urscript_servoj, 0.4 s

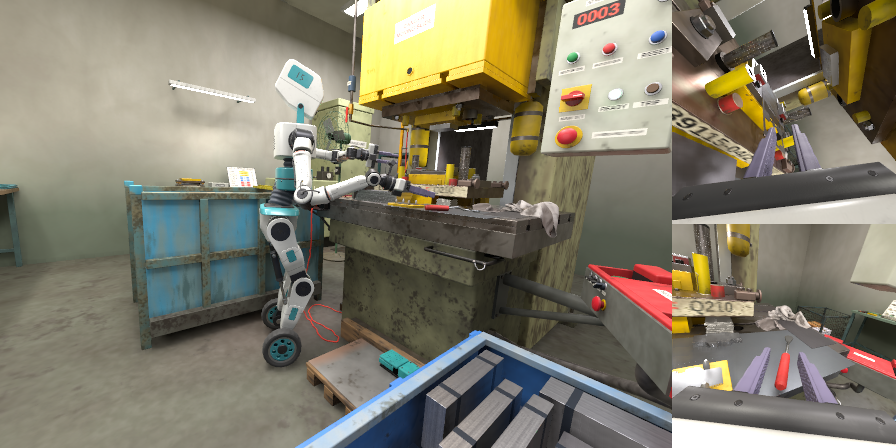R joints -5 30 30 104 -133 37 -16, 560 -541 846, 96 -15 -23, -15 -99 1, 50. L joints 84 6 -89 99 -1 -81 -16, 616 -96 1024, 98 -20 -8, 3 -26 97, 29. Torso joints 374. Base. Camera -150 -1609 890, 27 95 -16, 96 -26 4
servoj([-0.0792, 0.5169, 0.5186, 1.8169, -2.3236, 0.6497, -0.2863]) # right
rq_move(155) # right
servoj([1.4687, 0.1132, -1.5576, 1.7340, -0.0174, -1.4181, -0.2780]) # left
rq_move(197) # left
set_torso([0.374])
set_base([0.000, 0.000, 0.0000])

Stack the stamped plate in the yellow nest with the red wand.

servoj([0.0058, 0.4238, 0.4733, 1.7349, -2.4231, 0.5094, -0.3077]) # right
servoj([1.3085, 0.0224, -1.5773, 1.4965, -0.2622, -1.3260, 0.0046]) # left
set_base([0.000, 0.000, 0.0001])
